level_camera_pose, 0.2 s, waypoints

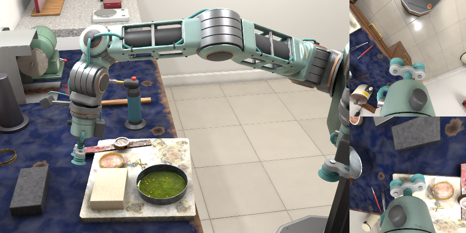R -224 559 709, -19 94 -28, -25 23 94, 40. L 257 394 445, 0 100 0, 80 0 -59, 40. Camera 666, 0 53 85, 100 0 0
R444640427481594472475523594040 L564599361500600500580500441040

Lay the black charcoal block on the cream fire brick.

R430640428478594472478523595040
